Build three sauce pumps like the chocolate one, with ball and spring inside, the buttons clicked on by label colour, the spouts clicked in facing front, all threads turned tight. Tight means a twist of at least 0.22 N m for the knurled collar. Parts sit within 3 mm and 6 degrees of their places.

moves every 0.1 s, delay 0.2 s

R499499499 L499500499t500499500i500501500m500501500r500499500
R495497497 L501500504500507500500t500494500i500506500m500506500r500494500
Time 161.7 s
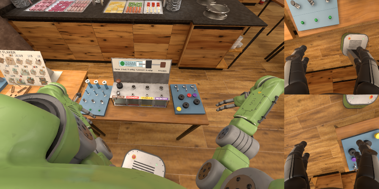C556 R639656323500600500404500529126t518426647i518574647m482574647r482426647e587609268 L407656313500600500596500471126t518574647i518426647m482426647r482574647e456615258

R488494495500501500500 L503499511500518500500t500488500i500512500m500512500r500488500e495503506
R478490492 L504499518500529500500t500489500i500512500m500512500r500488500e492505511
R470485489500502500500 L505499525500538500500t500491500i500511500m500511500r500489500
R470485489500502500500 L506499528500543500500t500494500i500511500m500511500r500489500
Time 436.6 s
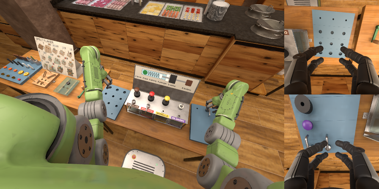C556 R628681336499600499404499529020t518482646i518518647m482518646r482482647e582618274 L432651371500600500405500532044t518530646i518470647m482470647r482530647e447607297

R502501500
hold
hold
hold
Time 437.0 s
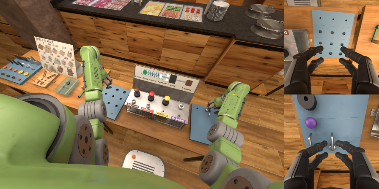C556 R631682336500600500404500529020t518482646i518518647m482518646r482482647e584617275 L433651371500600500405500532044t518530646i518470647m482470647r482530647e448607298

hold
R499499500
hold
R499499499
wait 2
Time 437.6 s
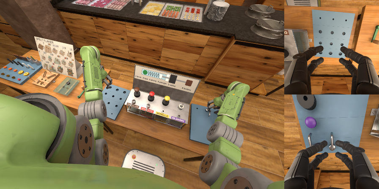C556 R630682337500600500404500529020t518482646i518518647m482518646r482482647e584617275 L433651371500600500405500532044t518530646i518470647m482470647r482530647e447607298

hold
R499507499
R498515499500502500500
R498517499
R499516499
R499511499501501500500
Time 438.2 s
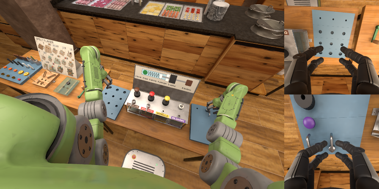C556 R630687337500600500405500530020t518482646i518518647m482518646r482482647e584619275 L433651371500600500405500532044t518530646i518470647m482470647r482530647e447607298

R499505499
R500502498
hold
hold
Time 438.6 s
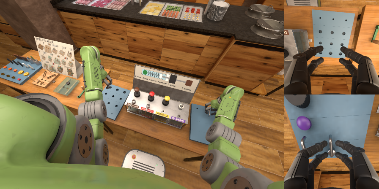C556 R630691337500600500405500531020t518482646i518518647m482518646r482482647e584620275 L433651371500600500405500532044t518530646i518470647m482470647r482530647e447607297

hold
R500499500t500505500i500495500m500495500r500505500
R500499501
Rt500505500i500495500r500505500
Rt500505500i500495500m500495500r500506500
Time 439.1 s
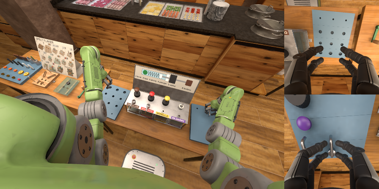C556 R630691337500600500405500531015t518484647i518516647m482516646r482484647e584619275 L433651371500600500405500532044t518530646i518470647m482470647r482530647e447607298

Rt500505500i500495500m500495500r500505500
Rt500505500i500494500m500495500r500506500
Rt500503499i500495498m500496498r500505498
Rt500509496i500485493m500487494r500514493
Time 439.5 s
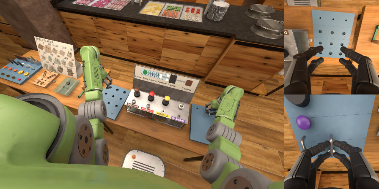C556 R630691337500600500405500531006t518489647i518512647m482511647r482489647e584619275 L433651371500600500405500532044t518530646i518470647m482470647r482530647e447607298

Rt500515492i500477487m500478488r500522488
Rt500517491i500475486m500476487r500524487
R500499499i500476487
R500497499
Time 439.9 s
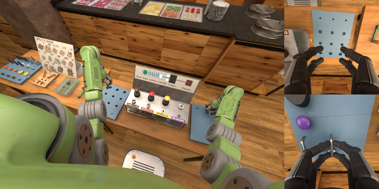C556 R630691337500600500405500531003t518491646i518510646m482510646r482491646e584619275 L433651371500600500405500532044t518530646i518470647m482470647r482530647e447607298

R500489499
R497480498
R488474497
R476471495
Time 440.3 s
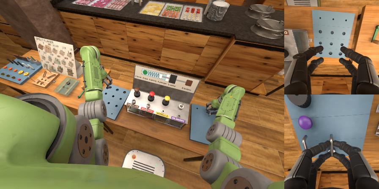C556 R629687337500600501405500531003t518491646i518510646m482510646r482491646e583619274 L433651371500600500405500532044t518530646i518470647m482470647r482530647e447607297

R464467493
R455464492499500500500
R452462492
R452462492
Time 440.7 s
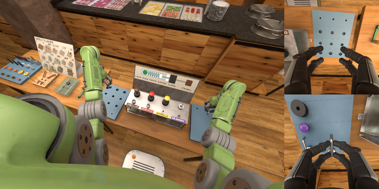C556 R615673334501600501405500531003t518491646i518510646m482510646r482491646e574621269 L433651371500600500405500532044t518530646i518470647m482470647r482530647e447607298

R452462492
R452462492
R453463494
R452463498
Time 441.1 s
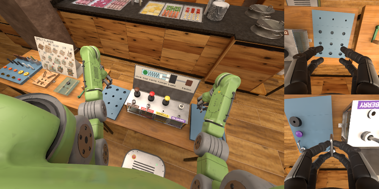C556 R594656331501600501405501531003t518491646i518510646m482510646r482491646e565617263 L433651372500600500405500532044t518530646i518470647m482470647r482530647e448607298

R452463504
R452467510
R452483514e486478508 Le500501501
R452501512e485494507
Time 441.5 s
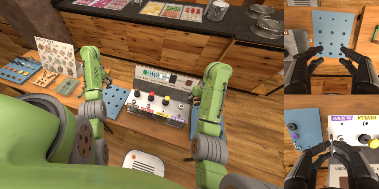C556 R574641333501600500405501531003t518491646i518510646m482510646r482491646e558606263 L433651372500600500405500532044t518530646i518470647m482470647r482530647e448607298

R451516500
R452524486e485520484
R454526476e487520476 Le500499501
R457525472e490518473 Le500498501
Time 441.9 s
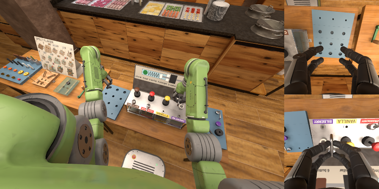C556 R552646334501600500405501531003t518491646i518510646m482510646r482491646e551608260 L433651371500600500405500532044t518530646i518470647m482470647r482530647e448607297

R466521475
R476515482
R486509490
R494505496
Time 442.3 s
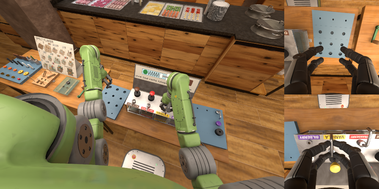C556 R537654325501600500405501531003t518491646i518510646m482510646r482491646e548615252 L433650372500600500405500532044t518530646i518470647m482470647r482530647e448606298

R498502497
hold
R501499498
hold
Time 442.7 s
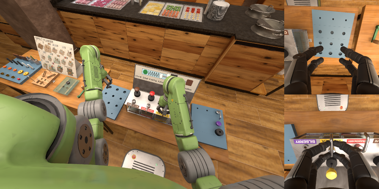C556 R535656323500600500405500531003t518491646i518510646m482510646r482491646e547616250 L433650372500600500405500532044t518530646i518470647m482470647r482530647e448606298

hold
hold
hold
hold
R501499499
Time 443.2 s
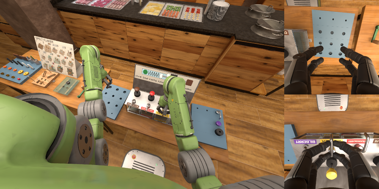C556 R535656323500600500405500531003t518491646i518510646m482510646r482491646e547616251 L433650372500600500405500532044t518530646i518470647m482470647r482530647e448606298

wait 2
R501501499
R502502499
R502503499
R501504499
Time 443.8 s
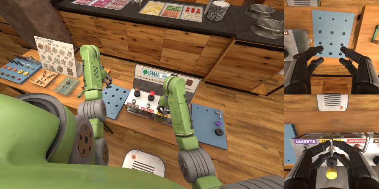C556 R535656323500600500405500531003t518491646i518510646m482510646r482491646e547616251 L433650372500600500405500532044t518530646i518470647m482470647r482530647e448606298

R500507499
R500509498
R501506498
hold
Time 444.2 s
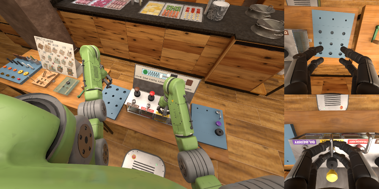C556 R535659323500600500405500531003t518491646i518510646m482510646r482491646e547618250 L433650372500600500405500532044t518530646i518470647m482470647r482530647e448606298

hold
R500500499t500512494i500482491m500483492r500517492
Rt500504498i500493498m500494498r500506498
R501500499t500499500i500501500m500501500r500499500
R501501499t500499500m500501500r500499500
Rt500499500i500502500m500502500r500499500
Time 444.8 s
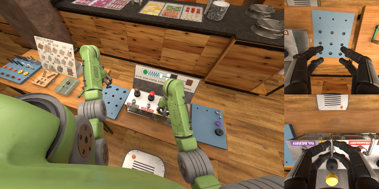C556 R535660323500600500405500531004t518490647i518510647m482511646r482490647e547619250 L433650372500600500405500532044t518530646i518470647m482470647r482530647e448606298

R501501499t500498500i500502500r500498500
R502504501t500496499i500504499m500504499r500496499
R502506503
R502506503t500498500m500502500r500497500
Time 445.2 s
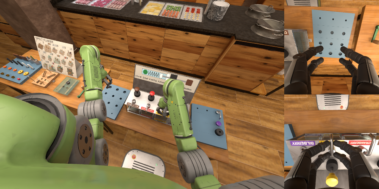C556 R535661324500600500405500531009t518488647i518513647m482513646r482488647e547619250 L433650372500600500405500532044t518530646i518470647m482470647r482530647e448606298

R502505502i500501500
R501503501t500499501m500500501
hold
hold
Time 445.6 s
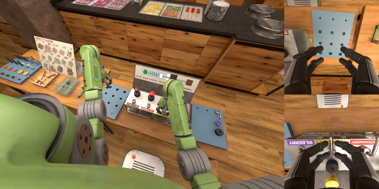C556 R536664325500600500405500531015t518485646i518516646m482516646r482485647e547621251 L433650372500600500405500532044t518530646i518470647m482470647r482530647e448606298

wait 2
Rt500503500i500498501m500497500r500503500
Rt500506500i500496501m500495500r500505500
Ri500495500m500495500r500505500
Rt500506500i500494500m500499500r500501500
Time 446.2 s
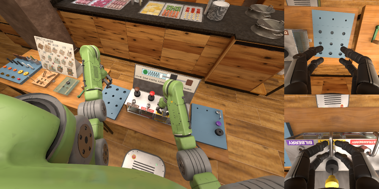C556 R536664325500600500405500531014t518485647i518515647m482515647r482486647e547621252 L433650372500600500405500532044t518530646i518470647m482470647r482530647e448606298

Rt500506500i500494500
Rt500506500i500495500m500500499r500500499
Rt500502499m500498499r500502499
R501504499t500504497i500493496m500490496r500509496
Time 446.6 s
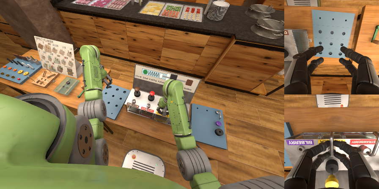C556 R536664325500600500405500531000t518493647i518509647m482514647r482487647e547621252 L433650372500600500405500532044t518530646i518470647m482470647r482530647e448606298

R501507498t500505497i500492496m500489497r500510497
R501511498
R501515498t500504498m500489496
R501517498
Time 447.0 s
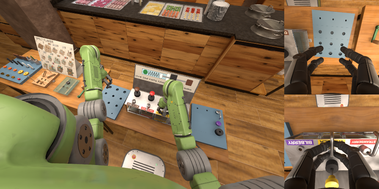C556 R536664326500600501405500531000t518495646i518506646m482514647r482487646e548621252 L433650372500600500405500532044t518530646i518470647m482470647r482530647e448606299

R501519498r500511497
Rm500490497
R502518498
hold
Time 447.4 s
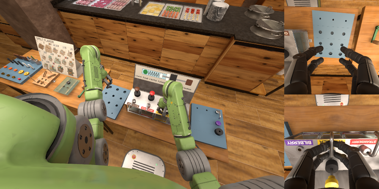C556 R536665327501600503405500531000t518494646i518506646m482513646r482486646e548622253 L433650373500600500405500532044t518530646i518470647m482470647r482530647e448606300

hold
R502513498
R502508498
R502503498
R501499498
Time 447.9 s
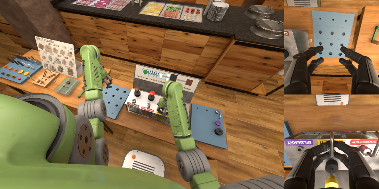C556 R536665327501600503405500531000t518494646i518506646m482514646r482486646e548622252 L433650372500600500405500532044t518530646i518470647m482470647r482530647e448606299

R501497498
R501496498
Rt500504498i500493496m500489496r500511496
Rt500505497i500491495m500490496
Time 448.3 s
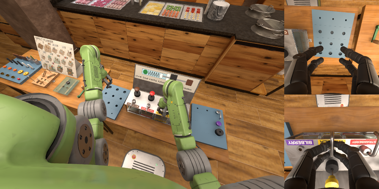C556 R536664325500600500405500531000t518495645i518506646m482511646r482489646e547621251 L433650372500600500405500532044t518530646i518470647m482470647r482530647e448606298

Rt500506497i500489495m500489496r500509496
Rt500507497i500488494m500487495r500511495
Rt500505497i500491495m500490496r500509496
Rt500502499i500497499m500497499r500503499
R501496499500499500500t500499500i500501500m500501500r500499500
Rt500498500i500502500m500502500r500498500
Rt500498500i500502499m500502500r500498500
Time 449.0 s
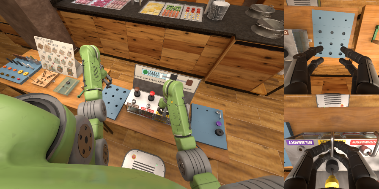C556 R536664325500600500405500531000t518496645i518506646m482511646r482490646e547621251 L433650371500600500405500532044t518530646i518470647m482470647r482530647e448606297

R500498498t500498500i500501499m500502500r500497500
R500497498t500493500i500505499m500505500r500494500
R501489499t500485500i500512499m500511500r500489500
R502480499t500480500i500519498m500516500r500484500
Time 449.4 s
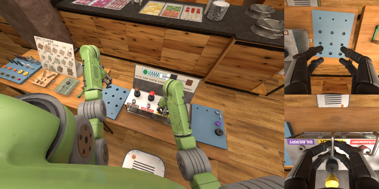C556 R536663325500600500405500530003t518492646i518511647m482514646r482488646e547620251 L433650372500600500405500532044t518530646i518470647m482470647r482530647e448606298

R505479498t500483500i500519499m500515500r500485500
R510484498500498500500t500491500i500511500m500509500r500491500
R525491499500495500500i500503501m500502500
R542498499500494500500t500499501
